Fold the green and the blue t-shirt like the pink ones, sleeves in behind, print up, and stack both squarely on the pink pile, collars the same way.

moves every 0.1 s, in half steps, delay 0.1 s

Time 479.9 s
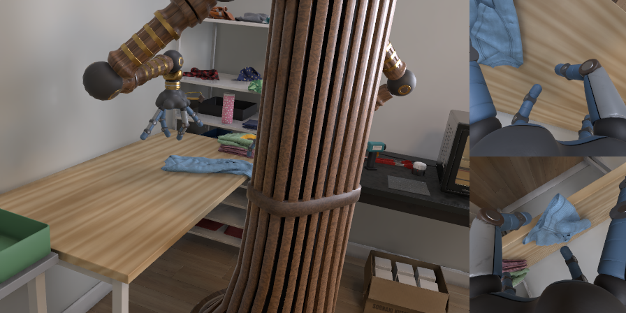C519 R537655688430571496429430496088t500446679i644500659m500554679r354500657e668548660 L446616638507600498576494435043t500532679i647500657m500469679r355500659e408554541

R486514496 L466496480498484498500
R488512498500498500500 L466496480498484496500
R490510500 L464496480498486496500
R490508498 L464498480498486496500e498490476
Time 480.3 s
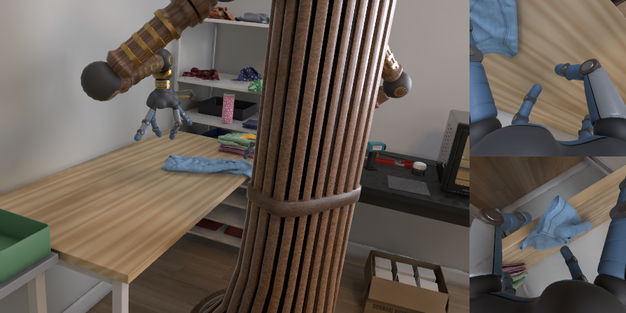C519 R534658688430571496429430496088t500446679i644500659m500554679r354500657e665551662 L439615634510599498583491445044t500532679i646500657m500469679r355500659e409553534

R492506498e492504512 L464498480498484498500
R492502498e494498520 L464496480498484498500
R492500498e492498520 L464498482498484496500
R492500498e492498516 L464500484498484496500
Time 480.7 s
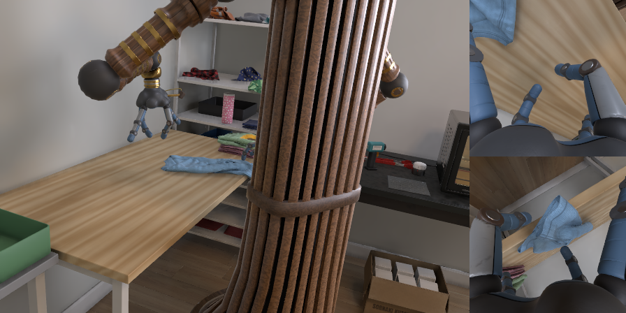C519 R531659688430571496429430496088t500446679i644500659m500554679r354500657e663551665 L431615630513599498588488455044t500532679i646500657m500469679r355500659e409551528

R490500498e492500516 L466500484498484496500
R488500498e490502514 L464500484498484496500e488480486
R488500498e492506506 L464500484498486496500e474464486
R488498498e492508500 L464500484498486498500e482472488
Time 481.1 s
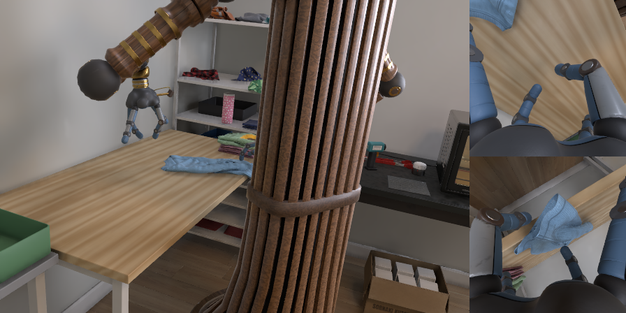C519 R529660688430571495429430496088t500446679i644500659m500554679r354500657e662551668 L423615626517599498593484467044t500532679i646500657m500469679r355500659e410549524

R488496498e494506502 L466500486498484498500
R490494498e494500508 L466500486498484496500
R492494498e494498512 L466502488498486496500
R492492498e494498512 L468502488498486498500
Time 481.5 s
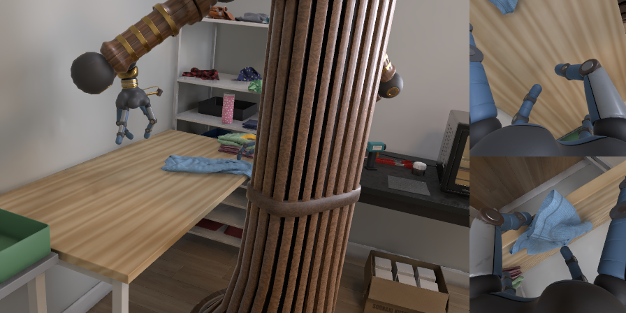C519 R526659687430571496429430496088t500446679i644500659m500554679r354500657e660552669 L414615623519598498596481478044t500532679i646500657m500469679r355500659e408546521

R492490498e496500506 L470502488498486498500
R494490500 L470500490500488498500
R494488498 L470502490500488498500
R496488498 L472502490498488498500
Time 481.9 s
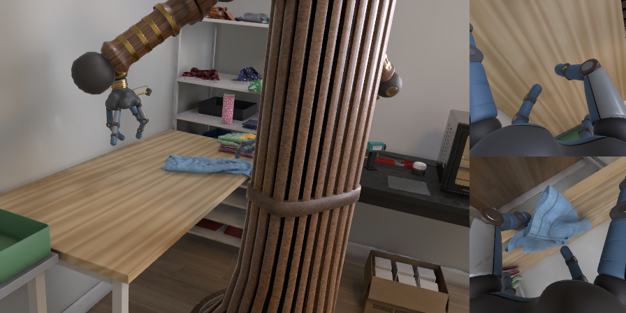C519 R525658688430571496429430496088t500446679i644500659m500554679r354500657e660552670 L407616621522598499597478488044t500532679i646500657m500469679r355500659e409545519

R498488498 L472502490498488498500
R498488500 L474502492498488498500
R498488500t500502499 L476502492498488498500
R500488500t500503499 L478502492500490498500
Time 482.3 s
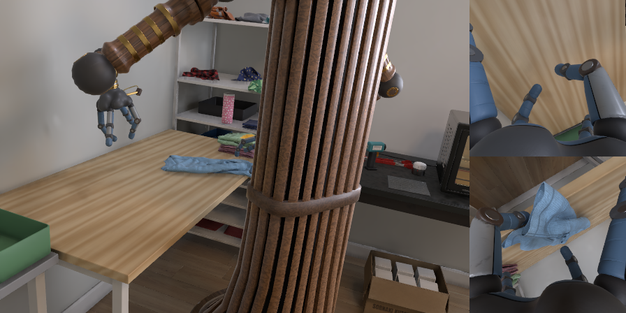C519 R524655687430571496429430496090t500444679i644500659m500554679r354500657e660552669 L401617619524597500597476498044t500532679i646500657m500469679r355500659e409546518

R500488500t500504499 L478502492500492498500
R500490498e502492514 L482500492498492498500
Rt500503500e500492516 L490500496
hold
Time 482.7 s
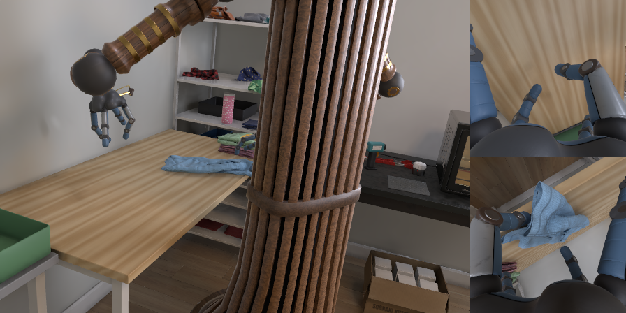C519 R524653687430571496429430496089t500445679i644500659m500554679r354500657e661551670 L396617618526597501596474505044t500532679i646500657m500469679r355500659e410546518

Rt500503500
hold
Rt500503500
hold
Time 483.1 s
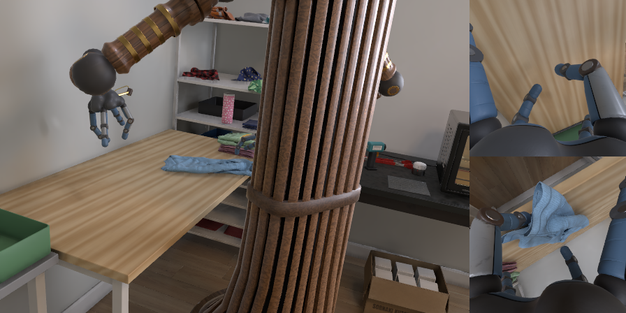C519 R524653687430571496429430496089t500446679i644500659m500554679r354500657e661551670 L396617618526597501596474506044t500532679i646500657m500469679r355500659e409546518

hold
Rt500503499 L502498500
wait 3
R498496500
R498494500t500504499
R496494500
R494494500
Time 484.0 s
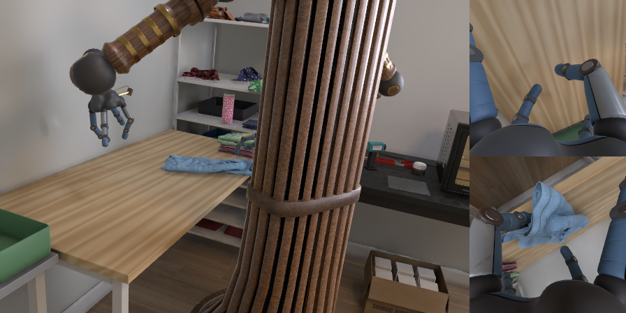C519 R524652687430571496429430496089t500445679i644500659m500554679r354500657e661551670 L396617618526597501596474505044t500532679i646500657m500469679r355500659e409546518

R494496498t500501500
R496496498t500498501
R494496498t500497501
R494498498
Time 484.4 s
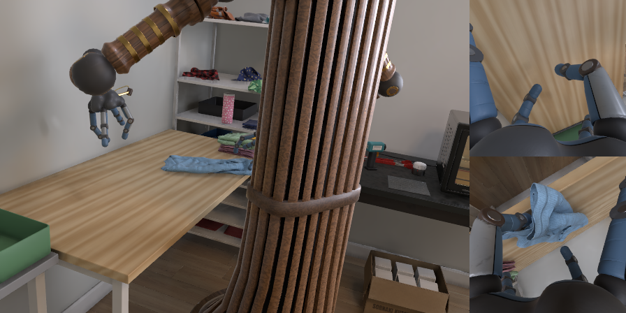C519 R522652687430571496429430496086t500449678i644500659m500554679r354500657e661551670 L396617618526597501596474506044t500532679i646500657m500469679r355500659e409546518

R492500498
R492500498
R492500498
R492500498
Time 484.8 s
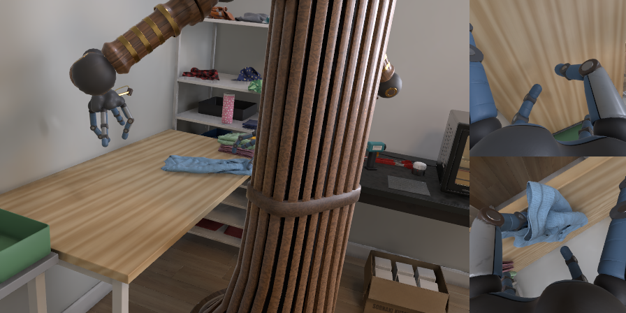C519 R520651687430571496429430496088t500447679i644500659m500554679r354500657e659553670 L396617618526597501596474505044t500532679i646500657m500469679r355500659e409546518

R492498498
R494498498e494500512
R496498500e494494520
R498500500e494494518
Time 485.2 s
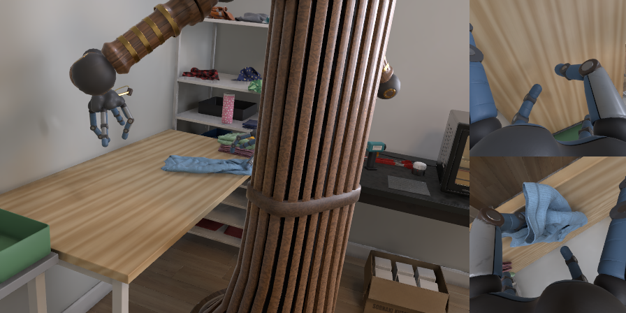C519 R518651687430571496429430496088t500447679i644500659m500554679r354500657e658554670 L396617618526597501596474505044t500532679i646500657m500468679r355500659e409546518

Re496496510
R500498498
hold
hold
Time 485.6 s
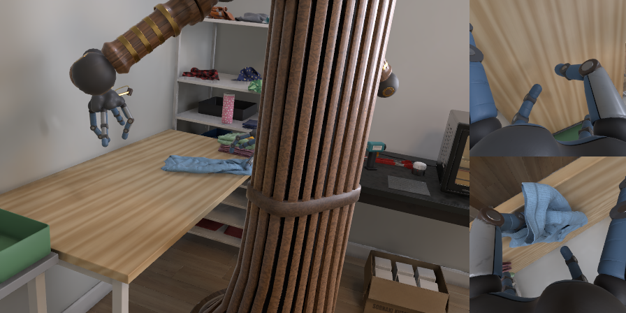C519 R518652687430571496429430496088t500447679i644500659m500554679r354500657e658553672 L396617618526597501596474505044t500532679i646500657m500469679r355500659e409546518

hold
hold
R502500500
R504500500
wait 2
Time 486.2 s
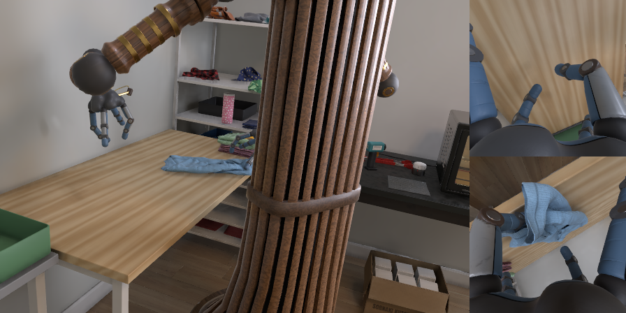C519 R518652687430571496429430496088t500447679i644500659m500554679r354500657e658553672 L396617618526597501596474505044t500532679i646500657m500468679r355500659e409546518

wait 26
R502502500500500498500t500501500i502500498m500499500
R502504500500500494500t500506499i501500499m500493499r502500502
R502504500502500494500t500503500i502500498m500498500r500500499
R502504500502500494500t500505500i502500498m500495500r500500499
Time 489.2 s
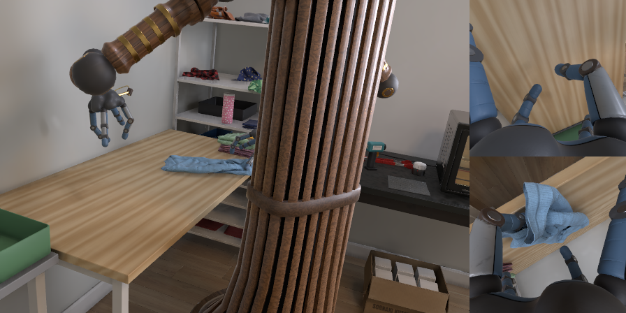C519 R518652687431573495428431496085t500448679i644500659m500552679r354500658e657553672 L396617618526597501596474505044t500532679i646500657m500469679r355500659e409546518

R504504498500500492500t500504500m500496500r499500499
R504502498500500492500t500505500
R502502498500500494500t500505500m500495500
R502504498500500494500t500505500m500496500
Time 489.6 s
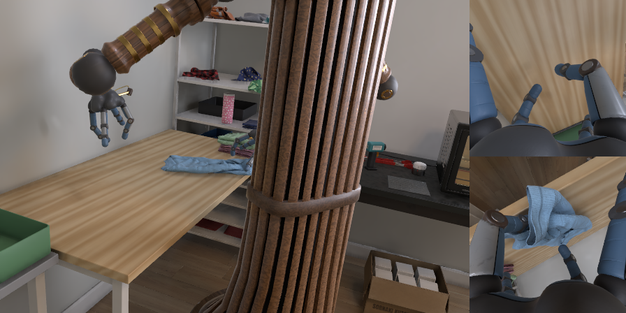C519 R519653687436577496424436495073t500454679i643500660m500547678r354500657e656555670 L396617618526597501596474505044t500532679i646500657m500469679r355500659e409546518

R502504498500500492500t500505500m500496500e492506506
R504502500502500492500t500505500m500496500e492502512
R504502500502500492500t500504500m500496500e492500510
R504504500500500494500t500505500m500496500e492504504
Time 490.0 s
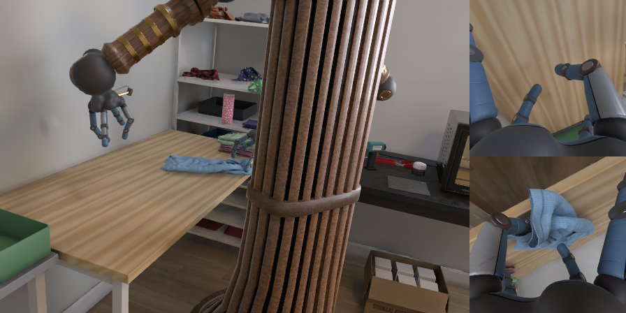C519 R519654687440580497420440495062t500461679i643500660m500542679r354500657e655556671 L396617618526597501596474505044t500532679i646500657m500469679r355500659e409546518

R504504500500500494500m500496500e492506500
R504502500500500494500t500505500m500496500e492506500
R504502498500500492500m500496500e492506502
R502504498502500492500t500505500m500496500e490508502
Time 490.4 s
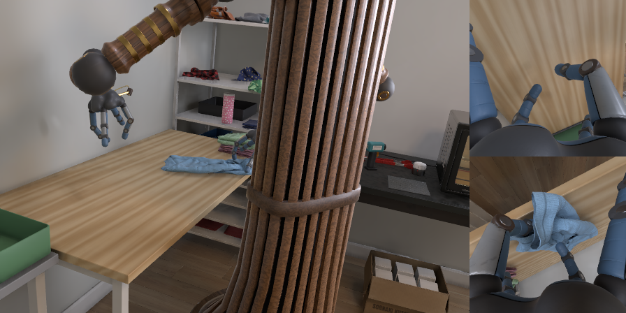C519 R520655687444583496417444495052t500466679i643500660m500537679r354500657e654557671 L396617618526597501596474505044t500532679i646500657m500469679r355500659e409546518

R502502498502500494500m500496500
R504502498500500494500t500505500m500496500
R504502498500500492500m500496500
R504502500500500492500t500505500m500496500
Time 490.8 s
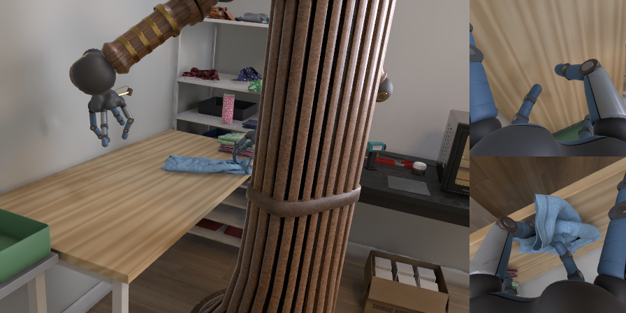C519 R520656687449586497414449495043t500471679i643500660m500533679r354500657e652558672 L396617618526597501596474505044t500532679i646500657m500469679r355500659e409546518

R504502500500500494500t500504500m500496500
R504502500500500494500t500505500m500495500
R506502500t500504500m500495500
R506502500t500505500m500495500
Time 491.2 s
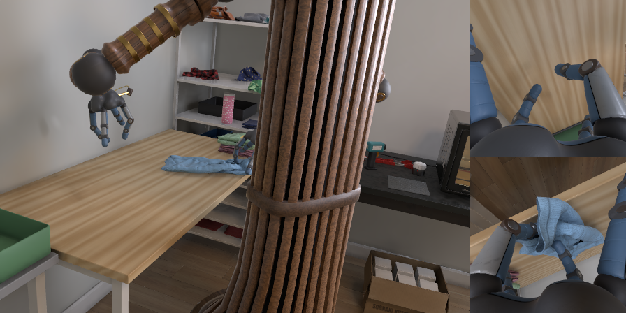C519 R521657687453588497412453495033t500476679i643500660m500528679r354500657e650559672 L396617618526597501596474505044t500532679i646500657m500469679r355500659e409546518

R508502498m500495500
R508500498t500505500m500495500
R506500500m500495500
R504502500m500495500
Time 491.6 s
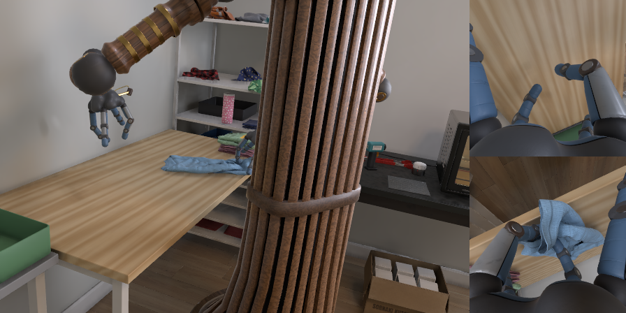C519 R522657687453588497412453495022t500481679i643500660m500523679r354500657e651558672 L396617618526597501596474505044t500532679i646500657m500468679r355500659e409546518

Rt500502499
Rt500510495i501500499m500487493r504500503
Rt500517491i497500503m500478487r507500506
Rt500519489i493500506m500475483r508500506
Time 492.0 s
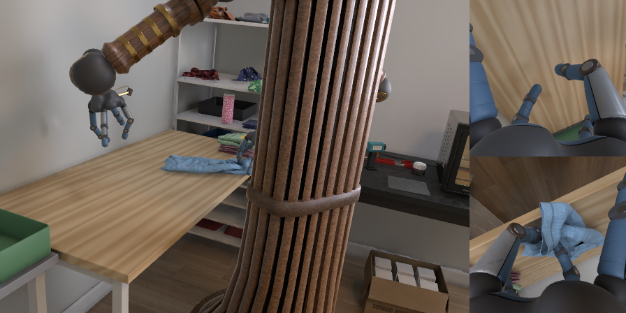C519 R522658687453588497412453495007t500487677i643500661m500514676r356500659e651558672 L396617618526597501596474505044t500532679i646500657m500468679r355500659e409546518

Rt500516490i491500507m500478485r508500506
Rt500516489i491500506m500477484r508500506
Ri493500505r508500505
Rt500516489i494500504r508500505
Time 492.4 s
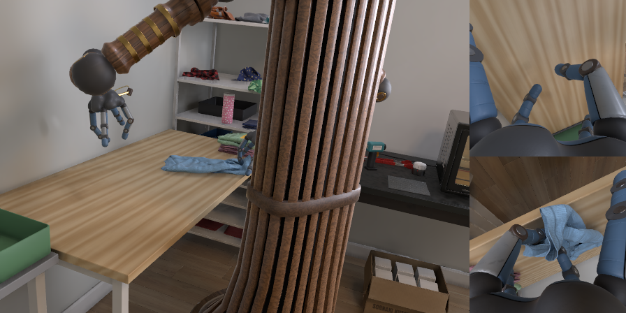C519 R522658687453588497412453495002t500491675i632500668m500512675r365500666e651558672 L396617618526597501596474505044t500532679i646500657m500469679r355500659e409546518

Ri492500505r508500505
Ri494500504r508500505
Rr508500505
Ri497500501r509500504
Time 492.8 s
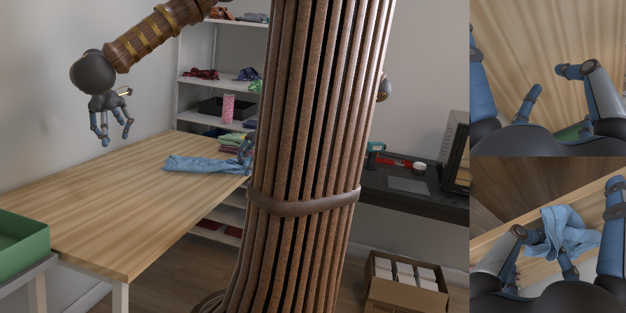C519 R522658687453588497412453495002t500491675i626500673m500512675r375500672e651558672 L396617618526597501596474505044t500532679i646500657m500469679r355500659e409546518

Ri499500500r508500504
Rr506500503
Ri497500502
Ri495500502
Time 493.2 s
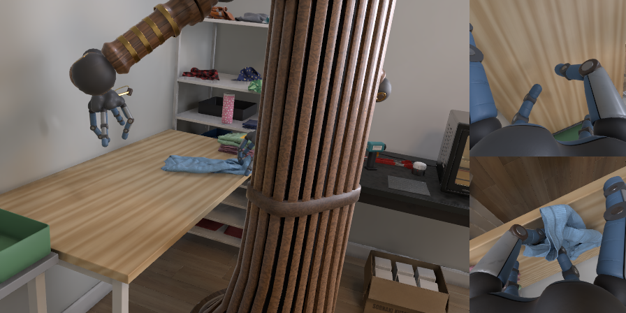C519 R522658687453588497412453495002t500491675i624500673m500512675r383500677e651558672 L396617618526597501596474505044t500532679i646500657m500469679r355500659e409546518

Ri496500502
R504498500
R504492500i497500501
R502486498500500498500i497500501
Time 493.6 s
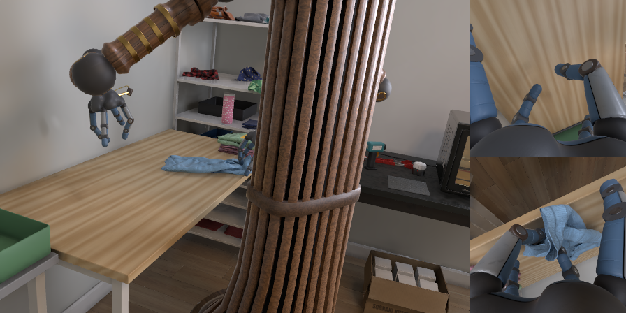C519 R523658688453588497412453495002t500491675i620500676m500512675r384500677e651558672 L396617618526597501596474505044t500532679i646500657m500468679r355500659e409546518

R502482498
R502480500i498500501
R502478500500500498500
R500476498
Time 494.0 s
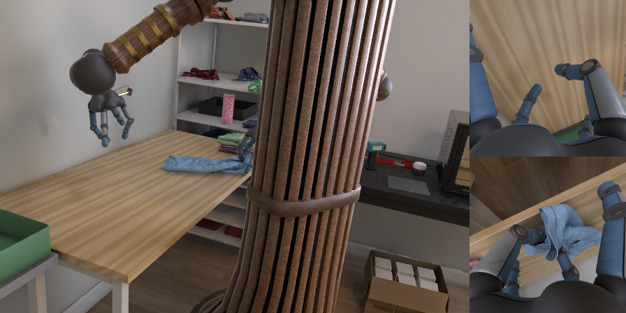C519 R523654688454589497411454495002t500491675i616500677m500512675r384500677e652557673 L396617618526597501596474505044t500532679i646500657m500469679r355500659e409546518

R500476498500500498500
R498476498500500498500e498502500
R496474500502500498500
R496474500502500498500
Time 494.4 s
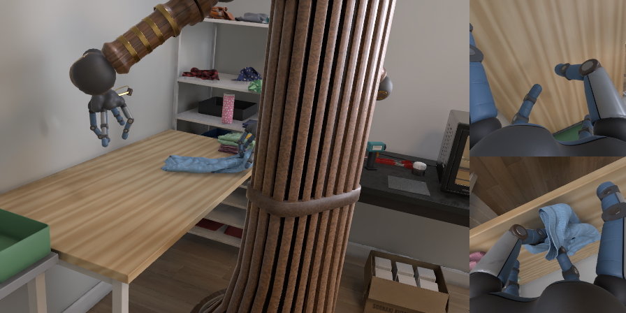C519 R522649687456590497411456495002t500491675i615500677m500512675r384500677e652556674 L396617618526597501596474505044t500532679i646500657m500468679r355500659e409546518

R494476498500500496500
R492476498
R490476498500500498500
R490478498
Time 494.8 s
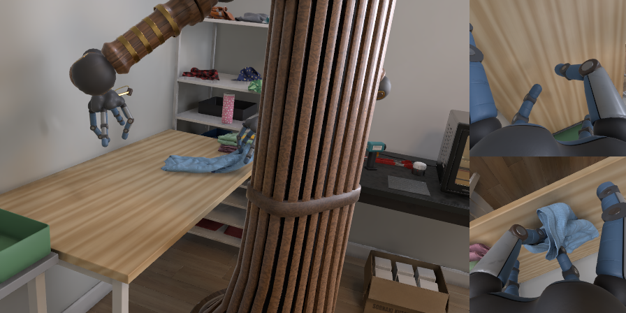C519 R520643688458591498410458495002t500491675i615500677m500512675r384500677e651556675 L396617618526597501596474505044t500532679i646500657m500469679r355500659e409546518

R490478498500500498500
R490480498
R490482498
R494486498500500498500
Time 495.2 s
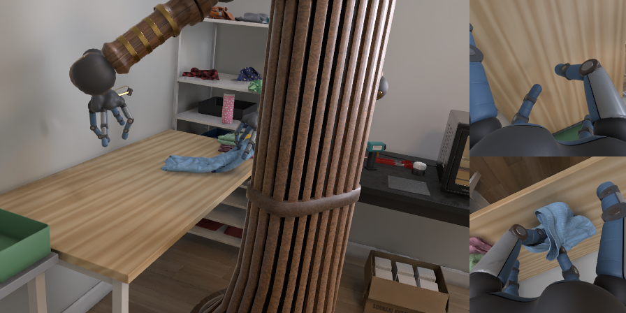C519 R518639687459591498409459495002t500491675i615500677m500512675r384500677e649557677 L396617618526597501596474505044t500532679i646500657m500469679r355500659e409546518

R498490498
hold
hold
R502500500
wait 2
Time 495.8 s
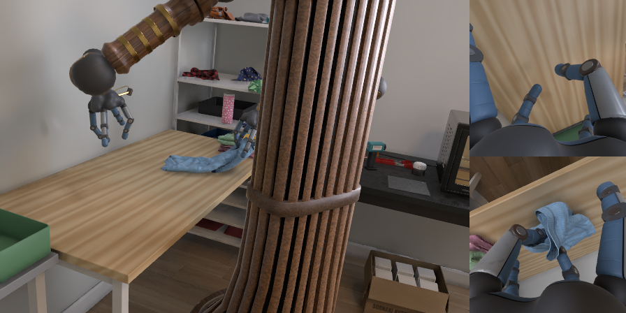C519 R517637687460592498409460495002t500491675i615500677m500512675r384500677e648557678 L396617618526597501596474505044t500532679i646500657m500468679r355500659e409546518

hold
R496492500500500498500
R490486498500500496500
R486484498500500496500
R486486498500500496500e476514504
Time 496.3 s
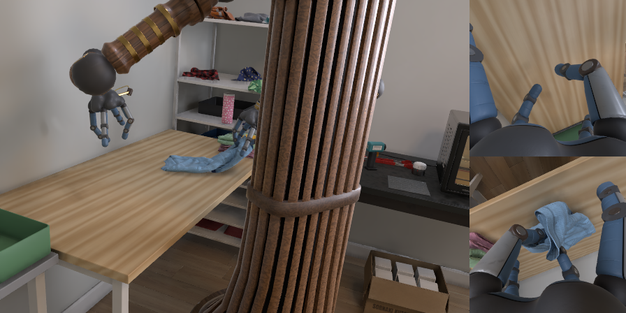C519 R515635687462592498408462495002t500491675i615500677m500512675r384500677e646558679 L396617618526597501596474505044t500532679i646500657m500468679r355500659e409546518

R484484498500500494500
R482482496502500494500
R482482498502500494500
R480482498500500492500
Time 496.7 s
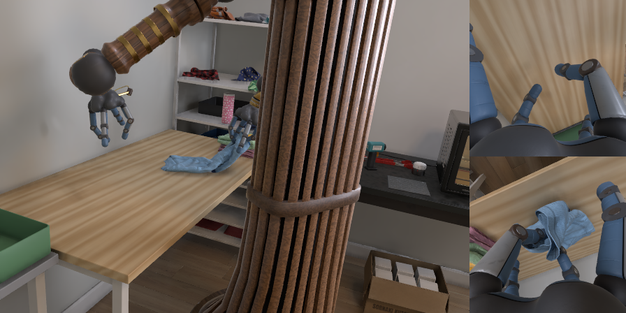C519 R511632687466594498406466494002t500491675i615500677m500512675r384500677e640561680 L396617618526597501596474505044t500532679i646500657m500469679r355500659e409546518

R478482498500500492500
R478482498502500494500
R478484498502500494500m500477484
R476484498500500492500 L504498498
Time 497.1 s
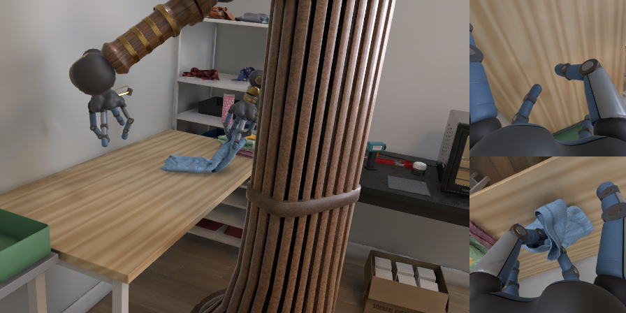C519 R506628687471596498405471494002t500491675i615500677m500512675r384500677e632563684 L396617618526597501596474505044t500532679i646500657m500468679r355500659e409546518

R472484498500500492500
R470484498500500492500
R470486498502500492500
R468488496502500492500
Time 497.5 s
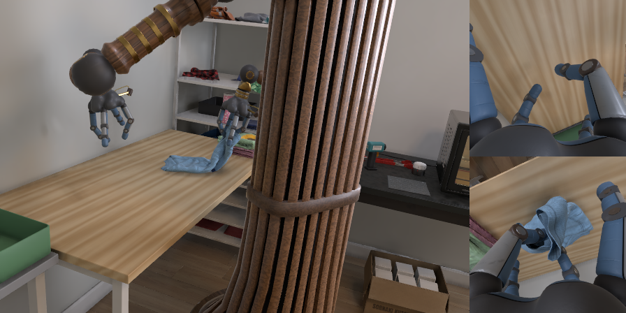C519 R500625686477597498403477494002t500491675i615500677m500512675r384500677e621566687 L396617618526597501596474505044t500532679i646500657m500469679r355500659e410546518

R468490496500500492500
R468492498500500492500
R466494498502502492500
R466494496502500494500
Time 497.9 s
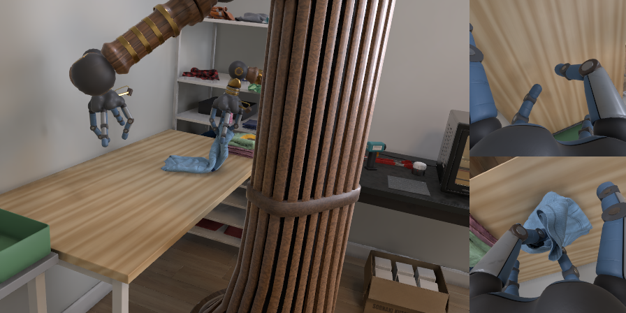C519 R492623686484599498401484494002t500491675i615500677m500512675r384500677e609568689 L396617618526597501596474505044t500532679i646500657m500469679r355500659e410546518

R466496498502500494500
R466498498502500492500
R466500498502500492500
R466502498500500492500
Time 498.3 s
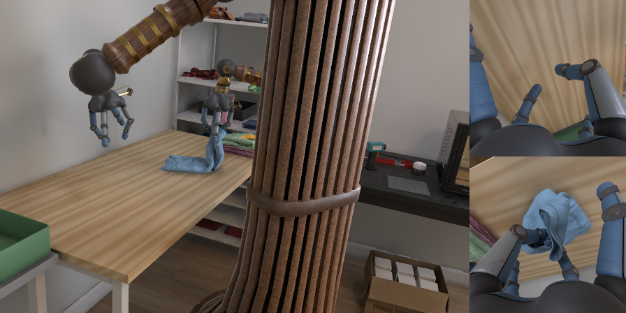C519 R484623685490600499401490494002t500491675i615500677m500511675r384500677e596568692 L396617618526597501596474505044t500532679i646500657m500469679r355500659e410546518

R468504498500500492500
R470506498502500494500
R470506498502500494500
R470508498502500494500
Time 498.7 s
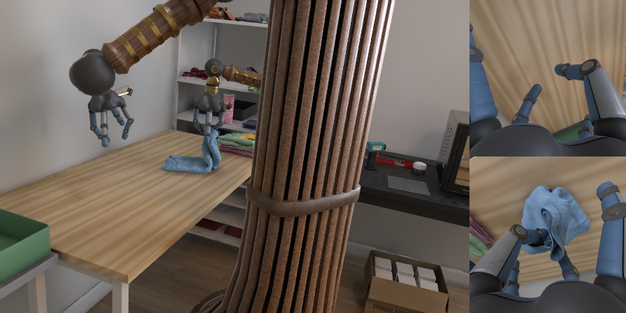C519 R478624685496600500400496494002t500490675i615500677m500511674r384500677e584567694 L396617618526597501596474505044t500532679i646500657m500468679r355500659e410546518

R472508498500500494500
R474510498500500494500
R476510498502500494500
R478510498502500494500
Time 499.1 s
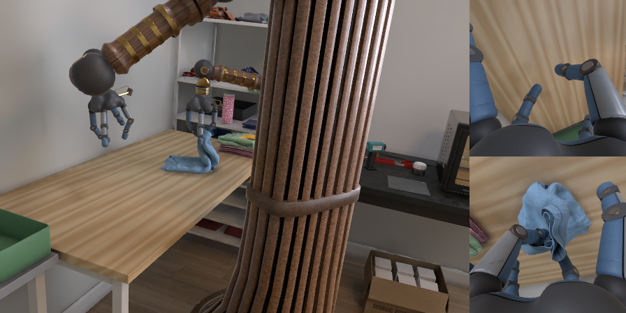C519 R471627685502600500400502494002t500490675i615500677m500511674r384500677e573565695 L396617618526597501596474505044t500532679i646500657m500469679r355500659e410546518

R478510498500500494500
R480512498500500494500
R482512498500500494500
R484512498500500496500
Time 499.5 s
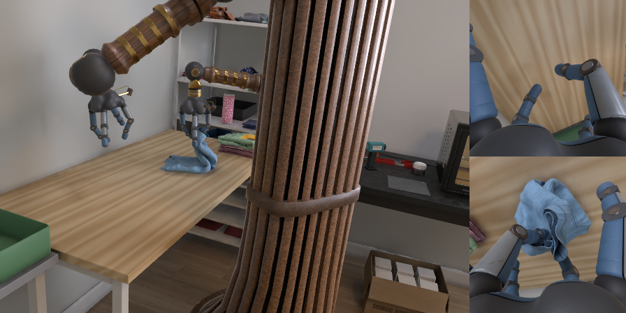C519 R466629684508600500400508494002t500491675i615500677m500511674r384500677e564562695 L396617618526597501596474505044t500532679i646500657m500469679r355500659e410546518

R484510498502500496500
R486510498502500496500
R486510498500500496500
R488508498500500496500
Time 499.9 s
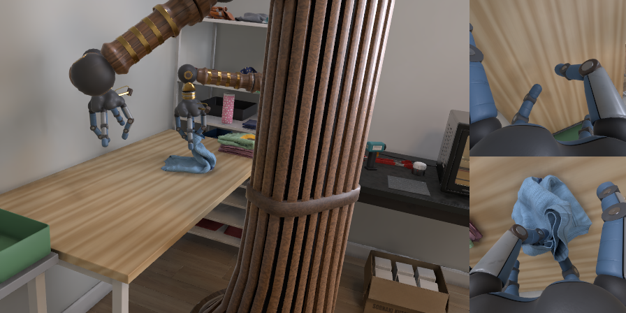C519 R461633684513599501401513494002t500490675i615500677m500511674r384500677e557560695 L396617618526597501596474505044t500532679i646500657m500469679r355500659e410546518

hold
R502500500
hold
hold
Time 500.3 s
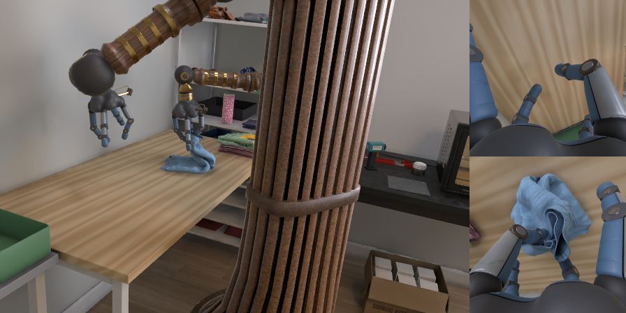C519 R460634684514599501401514494002t500490675i615500677m500511674r384500677e554559694 L396617618526597501596474505044t500532679i646500657m500468679r355500659e410546518

R502498500
hold
hold
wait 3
R498502498500500498500
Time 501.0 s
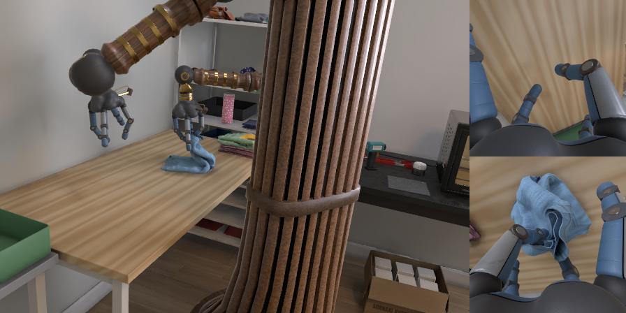C519 R460634684514599501401514494002t500490675i615500677m500511674r384500677e554559694 L396617618526597501596474505044t500532679i646500657m500468679r355500659e410546518

R494506498500500496500
R490508498500500494500
R490510498500500494500
R490510496500500494500
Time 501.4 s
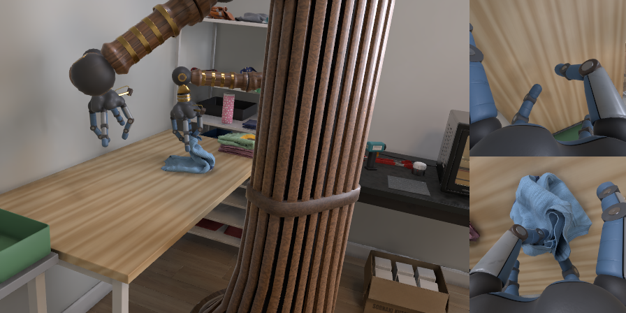C519 R458635684517599501402517495002t500490675i615500677m500511674r384500677e550558694 L396617618526597501596474505044t500532679i646500657m500469679r355500659e410546518

R488512496500500494500
R488512498502500494500
R488512498502500494500
R486514498500500494500
